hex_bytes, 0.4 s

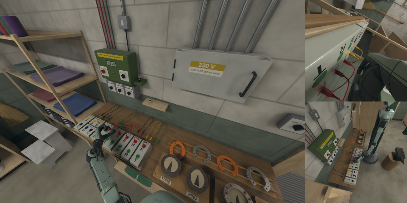R -358 712 548, 52 17 84, -85 0 53, 19, tips 22 30 129, 23 83 130, 8 52 89, -14 48 79. Base. Head -62 38. Camera 839, 0 62 79, 100 0 0

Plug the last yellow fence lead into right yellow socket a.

63A5198689599719A1D5B800800800800800800800800800800800800800800800800800
